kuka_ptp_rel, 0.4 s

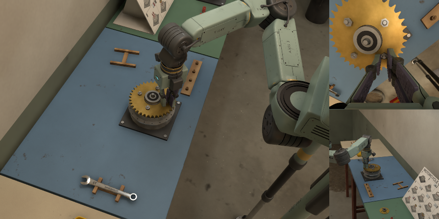R joints 68 107 -75 129 -67 91 100, 577 2 105, 0 0 -100, -59 -80 0, 12. Torso joints 619. Base. Camera 337 621 903, 23 -57 -79, -89 -46 8

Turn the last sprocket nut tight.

PTP_REL {A1 -0.98, A2 -4.92, A3 2.17, A4 0.32, A5 -2.31, A6 4.67, A7 -31.23}
GRIP(17.8)
